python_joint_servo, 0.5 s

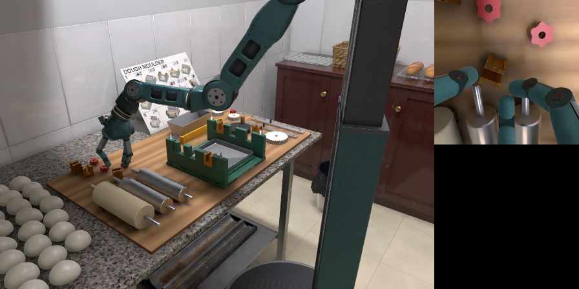R joints -1 26 68 24 -60 141, 586 51 79, 1 1 -100, -83 -56 -2, 29, tips 0 -44 152, 10 6 152, -10 6 152. Torso joints 732. Base. Camera -14 946 644, 26 -86 -44, -96 -29 -1
arm.servo_j([-0.019, 0.454, 1.186, 0.427, -1.054, 2.460])
arm.gripper.move(0.029)
arm.move_thumb(0.000, -0.044, 0.152)
arm.move_index(0.010, 0.006, 0.152)
arm.move_middle(-0.010, 0.006, 0.152)
torso.move(0.732)
base.move(0.000, 0.000, 0.000)

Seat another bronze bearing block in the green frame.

arm.servo_j([-0.006, 0.508, 0.968, 0.541, -0.965, 2.241])
arm.move_index(0.011, 0.006, 0.153)
arm.move_middle(-0.010, 0.006, 0.153)
